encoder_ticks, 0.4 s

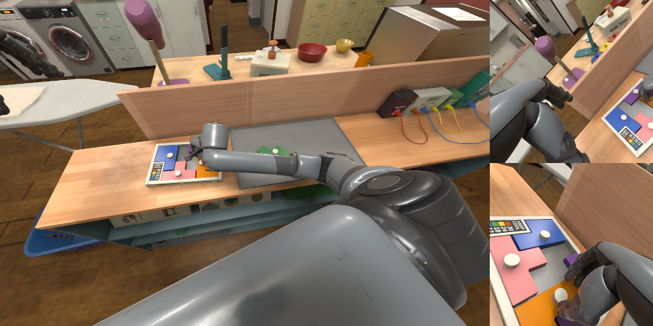R joints 29 37 -52 116 17 -73 60, 534 -30 70, -1 11 -99, 98 18 1, 32, tips 17 22 123, 26 70 125, 6 71 125, -13 42 61. L joints 53 65 -11 115 82 -96 20, 552 223 423, 1 0 -100, -86 51 -1, 96, tips 17 13 122, 29 -106 123, 6 -107 125, -18 -107 121. Torso joints 678. Camera 115 -29 601, 50 -23 -83, -42 -91 0
2376,2466,1452,3364,2246,1218,2727,32,17,22,123,26,70,125,6,71,125,-13,42,61,2652,2785,1928,3356,2984,954,2278,96,17,13,122,29,-106,123,6,-107,125,-18,-107,121,678

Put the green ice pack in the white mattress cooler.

2314,2625,1559,3444,2383,1286,2594,32,17,22,123,26,71,125,6,72,125,-13,41,66,2651,2785,1929,3355,2985,954,2278,96,17,13,122,29,-106,123,6,-107,125,-18,-107,121,678
